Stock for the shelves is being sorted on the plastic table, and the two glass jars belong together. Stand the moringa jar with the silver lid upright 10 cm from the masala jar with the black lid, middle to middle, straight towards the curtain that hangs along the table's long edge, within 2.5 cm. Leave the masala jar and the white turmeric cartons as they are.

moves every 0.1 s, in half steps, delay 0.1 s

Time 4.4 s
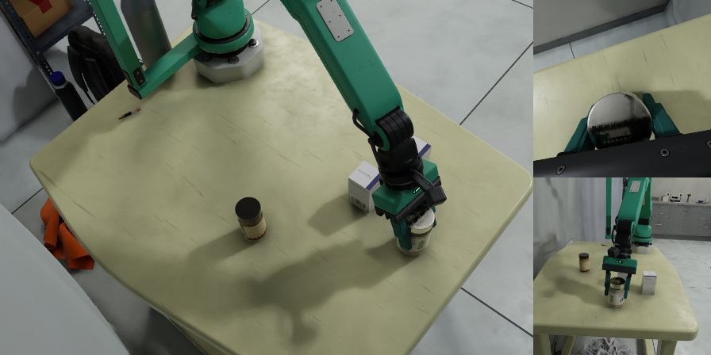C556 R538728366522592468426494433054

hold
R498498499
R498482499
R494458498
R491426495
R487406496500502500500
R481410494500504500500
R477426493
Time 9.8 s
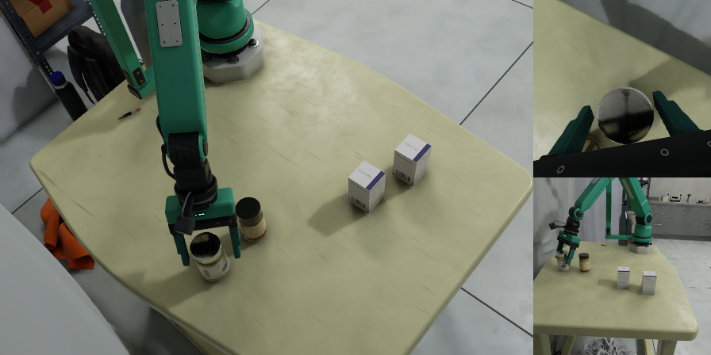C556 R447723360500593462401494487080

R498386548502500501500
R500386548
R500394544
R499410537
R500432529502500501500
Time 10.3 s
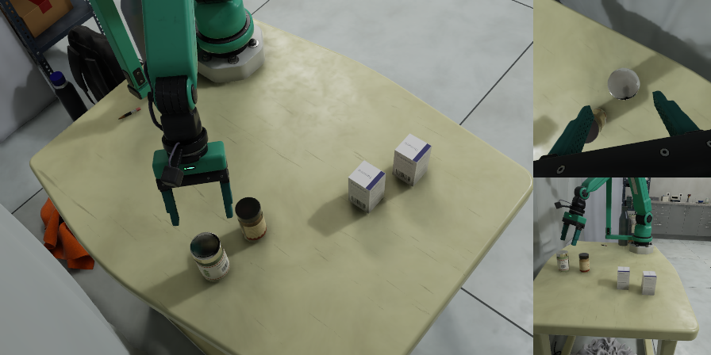C556 R447702369500593462401494487080

R501454519
R501474511
R501488504502500501500
hold
hold
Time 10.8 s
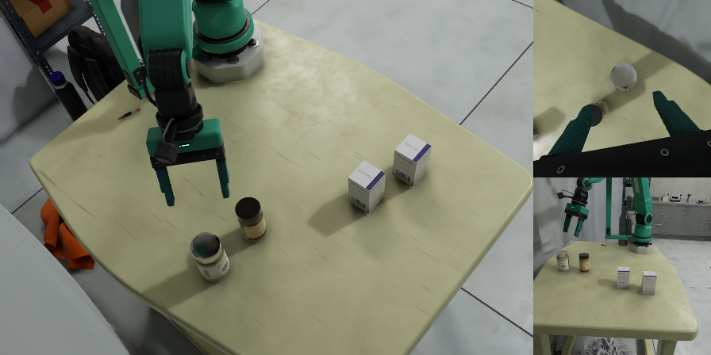C556 R447694372500593463401495487080

hold
hold
hold
hold
hold
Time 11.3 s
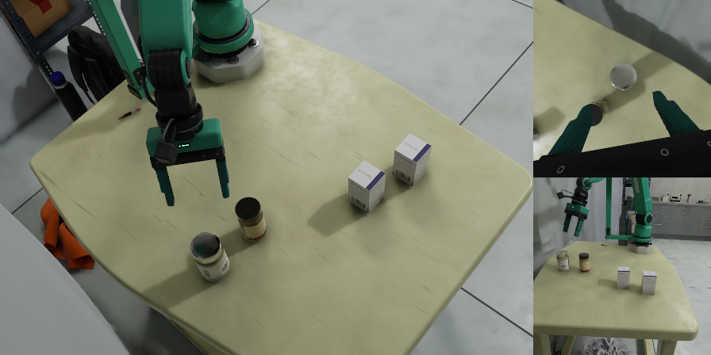C556 R447694372500593464401495487080

hold
hold
hold
hold
hold
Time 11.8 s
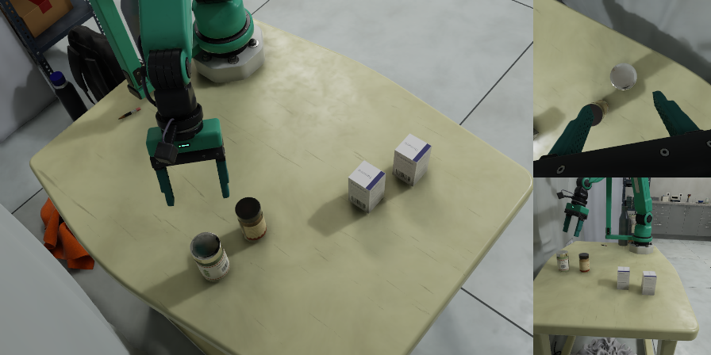C556 R447694372500593464401495487080

done
